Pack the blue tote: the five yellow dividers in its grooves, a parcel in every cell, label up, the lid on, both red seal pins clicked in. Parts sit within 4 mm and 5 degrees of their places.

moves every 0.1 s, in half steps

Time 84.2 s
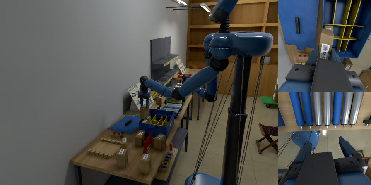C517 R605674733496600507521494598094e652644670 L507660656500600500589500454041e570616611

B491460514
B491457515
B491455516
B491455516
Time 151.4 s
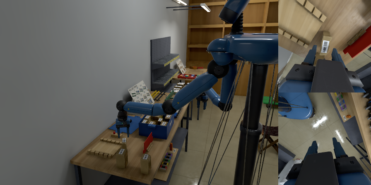C517 R639682694500600501430499571053e663646621 L466681569501600500600499507053e543618548

hold
hold
hold
L501518499500502500494
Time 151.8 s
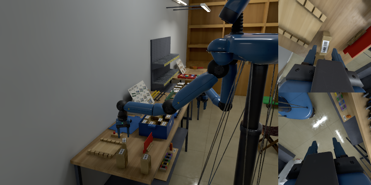C517 R640682694500600501430499571053e663646621 L467681569500600500600500507053e543618548

L503534497500504500500
L503534497
L501526499
L503514500
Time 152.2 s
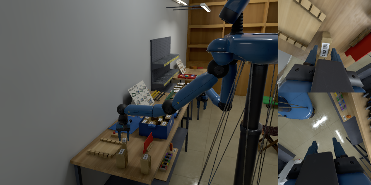C517 R640682694500600501430499571053e663646621 L467688569500600500600500505047e543618548

hold
hold
L500500500500500500483
hold
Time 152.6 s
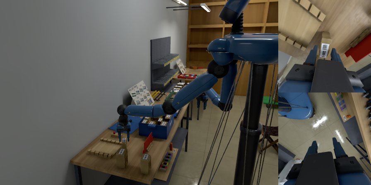C517 R640682694500600501430499571053e663646621 L467689569500600500600500505045e543618548

hold
hold
L500494500
L500470500
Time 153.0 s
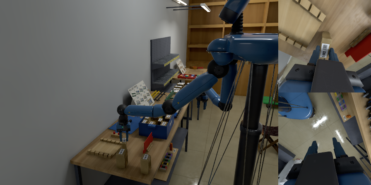C517 R640682694500600501430499571053e663646621 L467689569500600500600500505033e543618548

L500444500
L500416500
L503398500
L506394503
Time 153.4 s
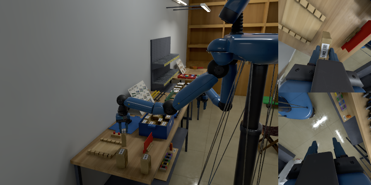C517 R640682694500600501430499571053e663646621 L467669569500600500600500505033e544619548

L513402510500502500500
L524434519501504504500
L536468526504506510500
L546484528504506513500
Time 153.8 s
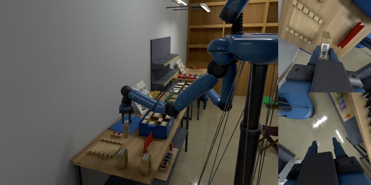C517 R639682694500600501430499571053e663646621 L473656573494600502600506502033e548622549

L546486528504506513500
L546492530504508510500
L545498532504508507500
L545500532504506507500
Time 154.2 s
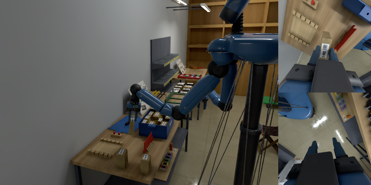C517 R640682694500600501430499571053e663646621 L484655580487599505599514497033e558630550

L548502535504506507500
L561502549504510507500
L577500562507514507500
L584500566506514506500
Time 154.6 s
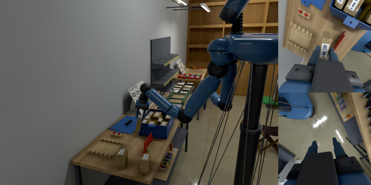C517 R639682694500600501430499571053e663646621 L498655592481598511597520490033e569636551

L582500568506514503500
L578500569504514501500
L577500568504514501500
L575500569504514499500
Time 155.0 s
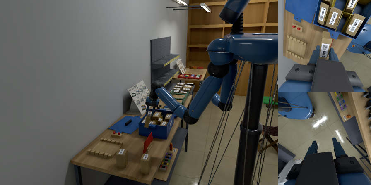C517 R640682694500600501430499571053e663646621 L516655608481597516595522480033e579639553

L575500569503514497500
L575500569503514497500
L570500566503514497500
L554498553501510499500
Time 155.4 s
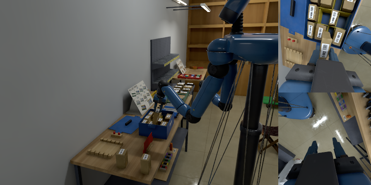C517 R640682694500600501430499571053e663646621 L532656623484597519593521470033e584639557

L536498535501506499500
L518498516501504499500
hold
hold
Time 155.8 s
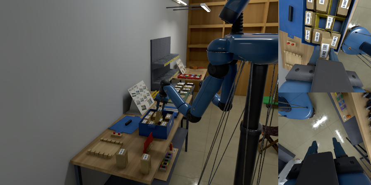C517 R640682694500600501430499571053e663646621 L535655626485597520593520468033e585639559

hold
hold
hold
L497508503497500497500
L493518504494500491500
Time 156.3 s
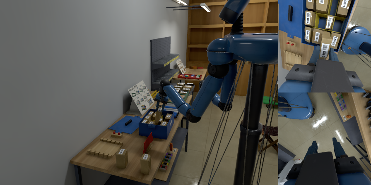C517 R640682694500600501430499571053e663646621 L535656626486597519593519468033e585639560

L490528504492500489500
L489534505490500487500
L489534508490500484500
L489532508490502484500
